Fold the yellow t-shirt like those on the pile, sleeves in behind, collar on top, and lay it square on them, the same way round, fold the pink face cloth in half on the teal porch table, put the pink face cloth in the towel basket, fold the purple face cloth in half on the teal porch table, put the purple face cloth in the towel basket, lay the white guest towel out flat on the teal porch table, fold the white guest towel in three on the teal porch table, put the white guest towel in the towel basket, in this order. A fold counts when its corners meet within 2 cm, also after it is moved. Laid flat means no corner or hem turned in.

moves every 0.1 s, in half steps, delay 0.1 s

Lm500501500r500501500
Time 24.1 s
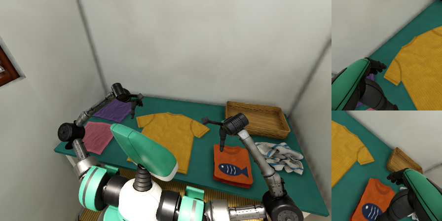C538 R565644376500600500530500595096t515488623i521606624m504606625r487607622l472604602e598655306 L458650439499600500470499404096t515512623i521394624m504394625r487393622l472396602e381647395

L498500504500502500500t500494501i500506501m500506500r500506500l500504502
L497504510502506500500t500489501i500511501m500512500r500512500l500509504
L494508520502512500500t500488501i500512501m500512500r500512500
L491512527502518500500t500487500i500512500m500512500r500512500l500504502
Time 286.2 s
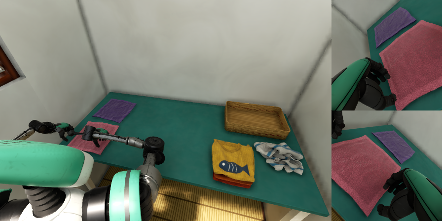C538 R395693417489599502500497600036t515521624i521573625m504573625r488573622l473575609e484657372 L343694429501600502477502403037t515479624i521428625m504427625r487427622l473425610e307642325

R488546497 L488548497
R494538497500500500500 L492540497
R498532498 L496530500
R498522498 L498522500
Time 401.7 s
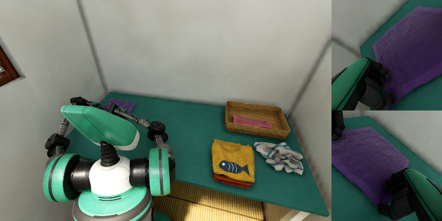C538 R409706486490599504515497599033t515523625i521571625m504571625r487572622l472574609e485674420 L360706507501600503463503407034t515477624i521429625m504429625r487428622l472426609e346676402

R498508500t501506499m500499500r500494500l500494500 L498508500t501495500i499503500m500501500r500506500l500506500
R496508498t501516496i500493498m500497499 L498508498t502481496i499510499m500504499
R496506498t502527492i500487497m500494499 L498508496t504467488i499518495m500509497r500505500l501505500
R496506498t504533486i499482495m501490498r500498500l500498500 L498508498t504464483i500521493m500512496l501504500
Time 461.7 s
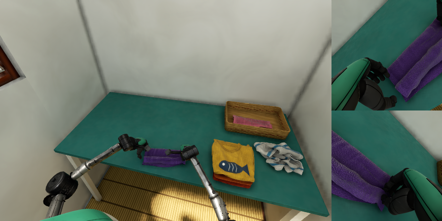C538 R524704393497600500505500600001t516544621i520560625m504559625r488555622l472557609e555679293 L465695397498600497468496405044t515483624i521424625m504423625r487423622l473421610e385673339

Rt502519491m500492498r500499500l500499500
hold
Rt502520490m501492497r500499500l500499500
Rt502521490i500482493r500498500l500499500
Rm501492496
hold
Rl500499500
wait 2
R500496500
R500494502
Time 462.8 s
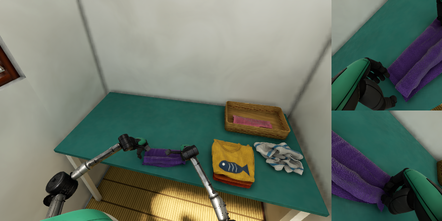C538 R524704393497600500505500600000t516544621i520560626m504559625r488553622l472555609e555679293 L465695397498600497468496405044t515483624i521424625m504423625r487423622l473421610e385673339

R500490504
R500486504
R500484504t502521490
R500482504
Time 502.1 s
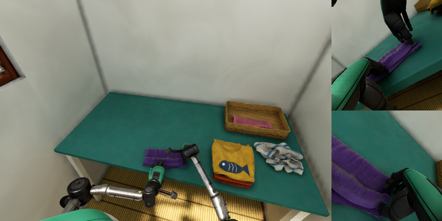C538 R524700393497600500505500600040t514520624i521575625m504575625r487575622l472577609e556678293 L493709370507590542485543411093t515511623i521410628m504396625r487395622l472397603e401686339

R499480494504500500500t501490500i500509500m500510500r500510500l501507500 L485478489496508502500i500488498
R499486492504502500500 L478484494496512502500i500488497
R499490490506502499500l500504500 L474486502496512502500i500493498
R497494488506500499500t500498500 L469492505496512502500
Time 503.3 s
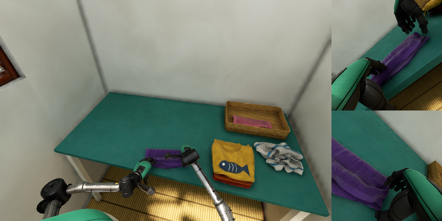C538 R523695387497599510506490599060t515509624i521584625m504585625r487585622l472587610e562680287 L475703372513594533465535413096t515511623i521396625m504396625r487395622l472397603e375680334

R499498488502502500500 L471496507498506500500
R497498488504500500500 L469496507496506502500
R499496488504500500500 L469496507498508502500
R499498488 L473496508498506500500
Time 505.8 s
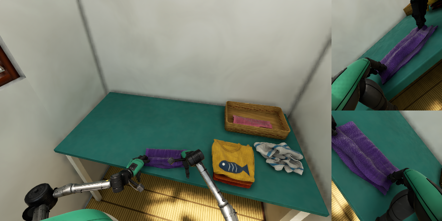C538 R525700378500600494489506599096t515487623i522606624m504606625r487607622l472604602e564679285 L467708377515593533462537415096t515512623i521396625m504394625r487393622l473399604e365680328

R502512496 L497512508
R500512496 L495510508
R500510496 L495508506
R500508498 L498508504
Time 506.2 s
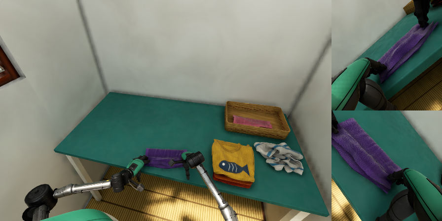C538 R526703377500600495489505599096t515487623i521606624m504607625r487607622l472604602e564680284 L466710379515593533462537415096t515512623i521396625m504394625r487393622l473399604e365680328

R498506498 L498506502
hold
R500504500
Ri499500500m500499501 Li500497499
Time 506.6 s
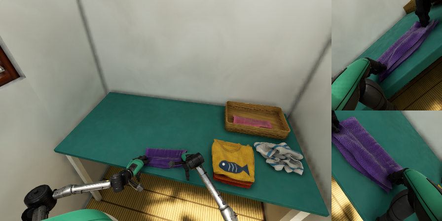C538 R526703377500600495489505599096t515487623i521606624m504607625r487607622l472604602e565681283 L466711379515593533462537415096t515512623i521396625m504394625r487393622l473399604e364680327

hold
Li500497499m499500500
Li500499500
Li500501500
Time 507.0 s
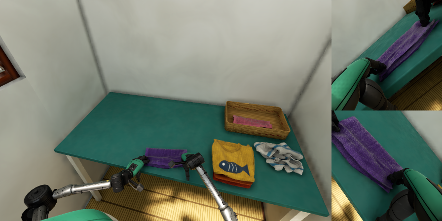C538 R526703377500600495489505599096t515487623i521606624m504606626r487607622l472604602e565681283 L466711379515593533462537415096t515512623i521393624m504394625r487393622l473399604e364680327

hold
Ri501499500
hold
hold
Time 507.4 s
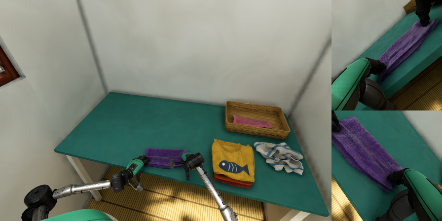C538 R526703377500600495489505599096t515487623i521606624m504606626r487607622l472604602e565681283 L466711379515593533462537415096t515512623i521394624m504394625r487393622l473399604e364680327

L500502500
R500502498
Lm500500501
Rm500500499
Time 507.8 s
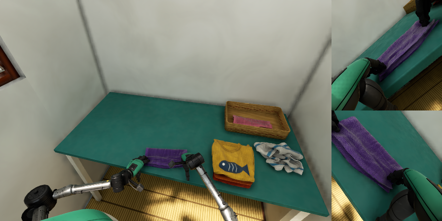C538 R526703377500600495489505599096t515487623i521606624m504606625r487607622l472604602e565681283 L466711379515593533462537415096t515512623i521394624m504393626r487393622l473399604e364681327

hold
Lm501500500
hold
Ri500498500
R498502496i500497501m500499501 L498502498
R497502492i500496501 L496502496502502500500
R495500488500502500500i499495501 L497502494
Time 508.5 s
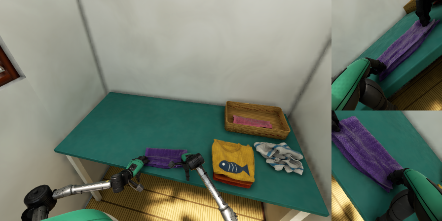C538 R525704376500600495489505599096t515487623i521604624m504607625r487607622l472604602e565681283 L466711379515593534462537416096t515512623i521394624m505393626r487393622l473399604e364681327

R494500481i499494502 L495502491502504500500
R492498477500504500500i500494502 L493502489502506498500
R490496475i500494502 L491502489504506498500m499502499
R488496475502502498500 L489502489504506498500
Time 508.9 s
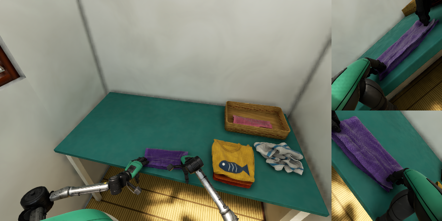C538 R524703372500600496492504600096t515487623i521597626m504607625r487607622l472604602e567682280 L464712377517592536459540418096t515512623i521394624m504393625r487393622l473399604e361680325

R488496475506502499500 L491502489504506496500
R490498475510504501500i500507499 L493502491506504497500
R492502475516502501500i501510498 L493504491509504495500m500501501
R492508475518502502500 L493506493509504495500
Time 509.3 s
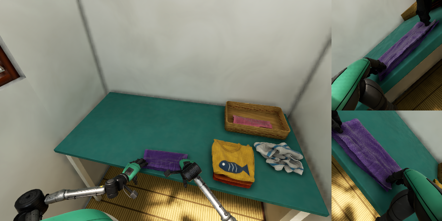C538 R522703367500600504494496600096t515487623i521602625m504606625r487607622l472604602e570684275 L463712375521589540457545422096t515512623i521394624m504394625r487393622l473399604e357680321

R492512475518502502500i500504499 L493506493509504495500
R492514475518502502500 L493508491509504495500
R492516475518502502500 L493510491509504495500
R492518475518502502500 L495506493509504495500
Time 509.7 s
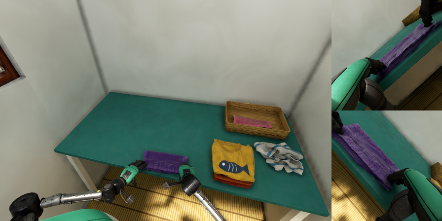C538 R520706362499598520496480598096t515487623i521606624m504606625r487607622l472604602e574687266 L461714374527585545457553427096t515512623i521394624m504393625r487393622l473399604e354681318

R492518477520502500500 L495504493509506495500
R494516481520502500500 L496506496509504495500
R493514483518500502500m500499500 L496506496511502495500
R495512486518500502500 L496504496511502495500
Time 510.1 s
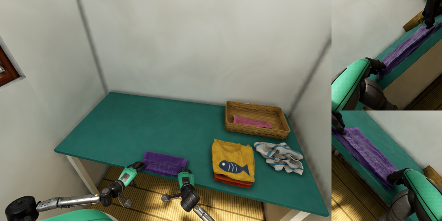C538 R519709359499595533497467594096t515487623i521606624m504607625r487607622l472604602e576689257 L461715373531581550457559431096t515512623i521394624m504393625r487393622l473399604e351681315

R495508486518500502500 L496504496509504493500i500501500
R495506488518502500500 L496506496509504493500
R495508488518502500500 L496506498509502495500
R495510489518500502500 L496504498509502495500
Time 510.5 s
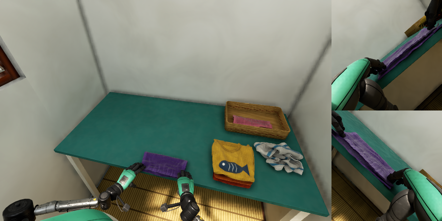C538 R518710356500589545498455589096t515487623i521606624m504607625r487607622l472604602e577691250 L460716372535576555458565437096t515512623i521394624m504394625r487393622l473399604e350682313

R495512489518500502500m501498501 L496506498509502493500
R495512491520502500500 L498508498511502493500
R495512493520502500500 L498508498511504493500
R498514496518500500500 L500508498509504495500
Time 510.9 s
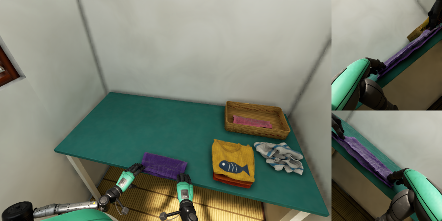C538 R517713355499582558498442582096t515487623i521606624m505606626r487607622l472604602e576695244 L460717372540570559461572443096t515512623i521394623m504394625r487393622l473399604e349684311

R498514498518500500500m500498500 L500508498509502495500
R498514500520502500500 L500508498509500495500
R498512500520502502500m499498500 L498506498509500493500i500502501
R498512500520500502500m499499500 L498504500509502493500i500505502
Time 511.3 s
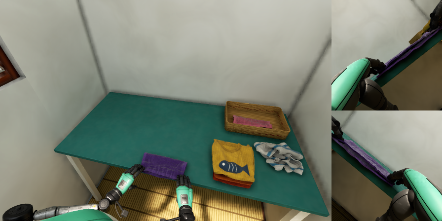C538 R516715355500572569499431572096t515487623i521606624m505606625r487607622l472604602e574699240 L460718372544564564463577448096t515512623i521393623m504393625r487393622l473399604e349686310

R498512500520500500500 L498504500507502495500i500507502m501502501
R496512500518502500500 L500504500507500495500i500507502
R496512502518502500500i501499500 L500506500509500495500i499507502
R498510502518500500500 L500506500509502495500i499507502
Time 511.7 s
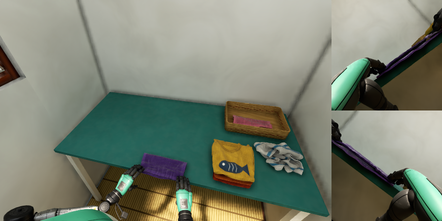C538 R516718355500560580499420560096t515487623i521606624m504606625r487607622l472604602e571705236 L460718372547557567467582454096t515512623i521397625m505394626r487393622l473399604e349688309

R498510502516500499500 L500504500507502495500i500508502m500501500
R498508500512502501500 L500504500504500496500i500509502
R500504500508502501500 L500504500502500498500i500509502
R500502500504500500500 Li500509502
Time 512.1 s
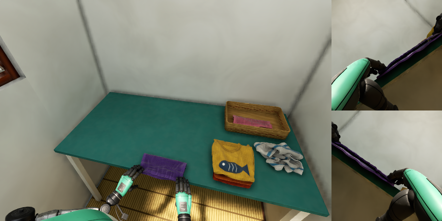C538 R515719355500554584500416554096t515487623i521606624m504607625r487607622l472604602e567709234 L460718372549553569469585457096t515512623i521399625m505394626r487393622l473399604e349689309

L500504500500500500500i500509502m499499499
Li500509502
Ri500498500 Li500509502
Ri500497501
Ri500495501
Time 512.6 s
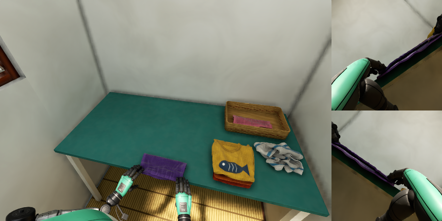C538 R515719355500554584500416554096t515487623i521605624m504607625r487607622l472604602e567709233 L460718372550552569469585458096t515512623i521400626m504393625r487393622l473398604e350689308

Ri500494502
Ri500493502
Ri500492502
Ri500492502
Ri500491502
Ri500491502
Ri500490502m500499500
Ri500491502
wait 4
Rm500500501
hold
Rm500501500
Ri499493502
